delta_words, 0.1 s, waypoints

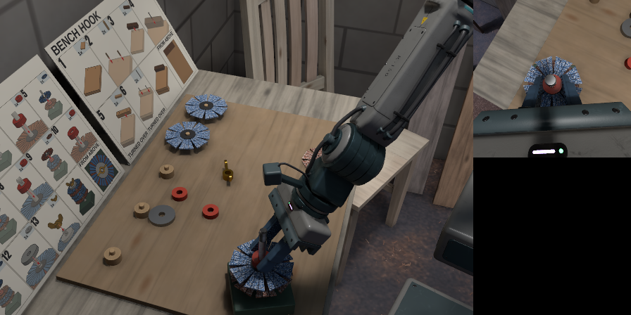R 46 654 533, -54 83 -13, -24 -1 97, 31. Base. Camera 767, 0 65 76, 100 -1 0

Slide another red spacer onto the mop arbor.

R down 2 tipaway 0 close 31 B499500500
